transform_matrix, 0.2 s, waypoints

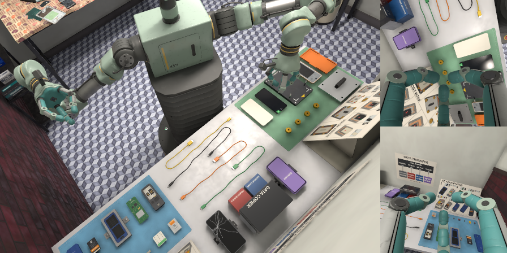R 350 -415 1246, 89 45 -7, 42 -86 -31, 33, tips 0 -24 146, 21 12 146, -21 12 146. L 386 296 1066, 23 -12 -97, -84 -52 -13, 17, tips 0 16 133, 14 -8 133, -14 -8 133. Base. Camera 871 -105 1873, -49 4 -87, 30 95 -12
right matrix: 0.198 0.415 0.888 0.350 -0.243 -0.857 0.455 -0.415 0.950 -0.306 -0.069 1.246; gripper: 0.033; thumb: 0.000 -0.024 0.146; index: 0.021 0.012 0.146; middle: -0.021 0.012 0.146
left matrix: 0.489 -0.842 0.226 0.386 -0.844 -0.523 -0.122 0.296 0.221 -0.131 -0.966 1.066; gripper: 0.017; thumb: 0.000 0.016 0.133; index: 0.014 -0.008 0.133; middle: -0.014 -0.008 0.133
base: 0.000 0.000 0.000

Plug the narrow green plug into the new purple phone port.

right matrix: 0.375 0.583 0.721 0.349 -0.352 -0.630 0.693 -0.349 0.858 -0.513 -0.031 1.242
left matrix: 0.489 -0.842 0.226 0.386 -0.844 -0.523 -0.122 0.296 0.221 -0.130 -0.967 1.065; thumb: 0.000 0.016 0.132
